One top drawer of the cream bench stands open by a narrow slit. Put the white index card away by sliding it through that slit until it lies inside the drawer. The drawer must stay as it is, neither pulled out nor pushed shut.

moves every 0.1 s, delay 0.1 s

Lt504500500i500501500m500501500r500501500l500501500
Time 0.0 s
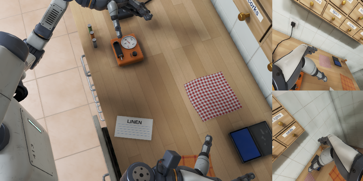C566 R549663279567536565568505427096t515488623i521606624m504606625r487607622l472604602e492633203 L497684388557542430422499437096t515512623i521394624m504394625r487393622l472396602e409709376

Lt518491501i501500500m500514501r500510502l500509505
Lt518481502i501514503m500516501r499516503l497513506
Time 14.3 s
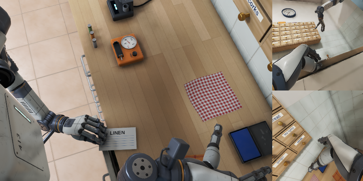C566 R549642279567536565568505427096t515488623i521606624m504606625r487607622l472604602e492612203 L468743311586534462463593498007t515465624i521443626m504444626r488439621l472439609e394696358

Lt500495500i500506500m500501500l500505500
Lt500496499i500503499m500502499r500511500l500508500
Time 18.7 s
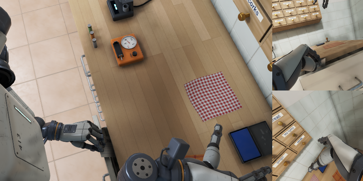C566 R549642279567536565568505427096t515488623i521606624m504606625r487607622l472604602e491612203 L468741305566569470425564481000t515461624i521449625m504448625r488449620l473450609e379689357

hold
Lt499491497i499507497m500501500
L499498500t500497499i500502499r500501500
L499497499t500501500i500499500m500499500r500499500l500499500
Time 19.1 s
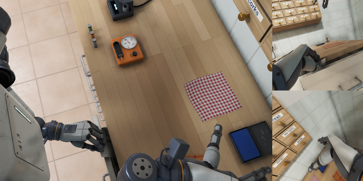C566 R549642279567537565568505427096t515488623i521606624m504606625r487607622l472604602e491612203 L468741305566569470425564481000t515461624i521448625m504448625r488449620l473450609e379689357

L498495499t500503500i500497500m500497500r500496500l500496500
L498492499t500505500i500495500m500494500r500494500l500495500
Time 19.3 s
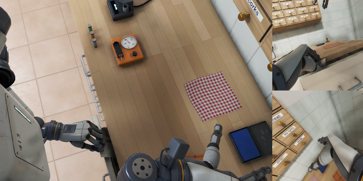C566 R549642279567536565568505427096t515488623i521606624m504606625r487607622l472604602e491612203 L467741305566569470425564481000t515462624i521447625m504447625r487449621l473450609e379689357

L496486499t500518500i500482500m500482500r500485501l499480501e495493506
L494480501501501500500t500528501i500474501m500477500r500473501l498472501
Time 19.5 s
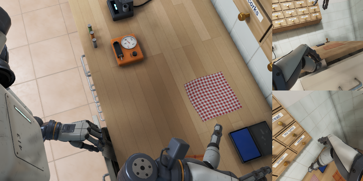C566 R549642279567536565568505427096t515488623i521606624m504606625r487607622l472604602e491612203 L467738305566569470425564481007t515465624i521444625m504443625r487444621l473446609e378688357

L494479508505503499500t500535500i500466500m500466500r500467502l500463498
L496480516509505497500t500531499i500464499m500463500r500467502l498471496
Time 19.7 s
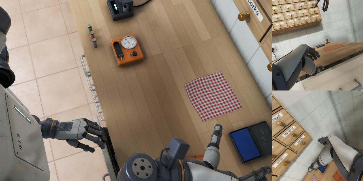C566 R549642279567536565568505427096t515488623i521606624m504606625r487607622l472604602e491612203 L465734305566569470425564483043t515484625i521425626m504426625r487426622l471425610e376686359

L497483524512507495500t500520499r500476500l501482494
L498486529514508495500t500512498r500484498l501490495
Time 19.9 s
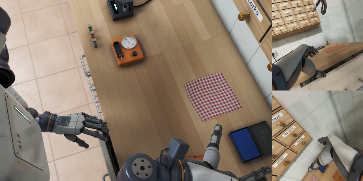C566 R549642279567536565568505427096t515488623i521606624m504606625r487607622l472604602e491612203 L465729309566570472426567492089t515504624i521400626m503401626r487405624l471405607e375682363

L499488530515508495500l501493496
L499490527513507495500l500494497
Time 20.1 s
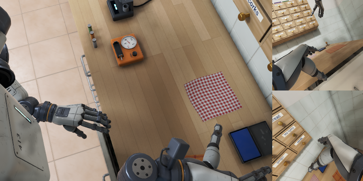C566 R549642279567536565568505427096t515488623i521606624m504606625r487607622l472604602e491612203 L464727316567570476429570504096t515510623i521394624m503394625r487396622l473401605e376677370

L500493520510505496500t500501500l499495497
L500495513507504498500
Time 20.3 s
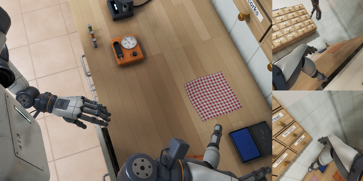C566 R549642279567536565568505427096t515488623i521606624m504606625r487607622l472604602e491612203 L464724322569570479432572514096t515512623i521394624m503394625r487394622l473399604e377672376

L500497507504502499500
hold
